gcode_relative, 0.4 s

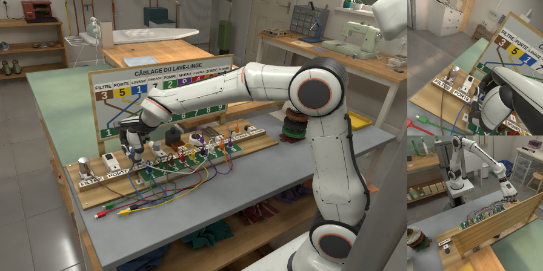R 656 293 122, 4 9 -99, 100 -1 4, 1, tips 22 50 154, 26 81 157, 9 64 89, -15 61 80, -31 59 72. Base. Camera -167 578 727, 70 -50 -51, -55 -83 6

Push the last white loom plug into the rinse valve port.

G91 G1 X50.5 Y7.2 Z-32.8 A5.4 B0.3 C-0.3 S0.0
